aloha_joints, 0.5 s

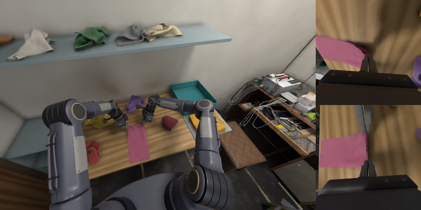R joints 27 80 57 74 122 -63 -54, 550 -46 840, -11 47 -88, 99 1 -12, 2. L joints -10 64 -7 73 2 51 97, 550 65 843, -12 -26 -96, 99 0 -12, 2. Torso joints 559. Base. Camera 51 -22 1573, 65 -19 -73, -28 -96 0
[-0.175, 1.110, -0.116, 1.278, 0.043, 0.883, 1.692, 0.02, 0.472, 1.397, 0.999, 1.292, 2.134, -1.091, -0.943, 0.02, 0.559, 0.000, 0.000, 0.000]

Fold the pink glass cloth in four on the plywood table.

[-0.163, 1.178, -0.120, 1.131, 0.042, 0.935, 1.682, 0.05, 0.422, 1.437, 1.004, 1.149, 2.132, -1.121, -1.012, 0.00, 0.559, 0.000, 0.000, 0.000]
